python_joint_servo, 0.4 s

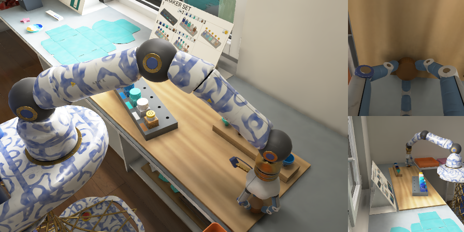R joints 40 65 -28 65 31 57 -47, 408 -484 37, 1 0 -100, 92 -40 1, 34, tips 0 -24 146, 22 14 145, -22 13 146. Torso joints 506. Base. Camera -40 -661 798, 47 55 -69, 75 -66 -2
arm.servo_j([0.695, 1.134, -0.496, 1.137, 0.546, 0.987, -0.826])
arm.gripper.move(0.034)
arm.move_thumb(0.000, -0.024, 0.146)
arm.move_index(0.022, 0.014, 0.145)
arm.move_middle(-0.022, 0.013, 0.146)
torso.move(0.506)
base.move(0.000, 0.000, 0.000)

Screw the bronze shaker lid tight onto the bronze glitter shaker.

arm.servo_j([0.612, 0.968, -0.481, 1.379, 0.504, 0.902, -1.065])
arm.gripper.move(0.019)
arm.move_thumb(0.000, 0.004, 0.130)
arm.move_index(-0.012, -0.007, 0.121)
arm.move_middle(0.012, -0.007, 0.122)
torso.move(0.505)
